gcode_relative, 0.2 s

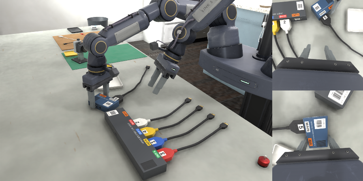R 697 -201 16, 0 0 -100, 93 37 1, 65. L 514 -103 67, 43 -15 -89, -33 -94 0, 49. Camera 1000 504 488, -48 -72 -49, -84 55 1

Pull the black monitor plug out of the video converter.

T1 G91 G1 X-0.1 Y0.2 Z-0.3 A-0.1 B0.3 C0.0 S45.1
